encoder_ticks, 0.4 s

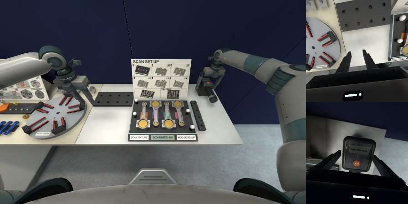R joints 87 40 -98 58 -87 80 -163, 747 -418 51, -1 0 -100, 2 -100 0, 128. L joints 88 67 -84 119 91 -94 -127, 504 373 153, 0 0 -100, 0 -100 0, 46. Torso joints 699. Base. Head 0 50. Camera 133 1 600, 64 0 -77, 0 -100 0
3035,2502,931,2710,1060,2960,193,128,3046,2806,1095,3407,3083,980,601,46,699,0,0,2048,2049,2616

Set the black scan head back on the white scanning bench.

3062,2510,935,2726,1064,2988,200,128,3046,2806,1095,3407,3083,980,601,46,699,0,0,2048,2047,2616
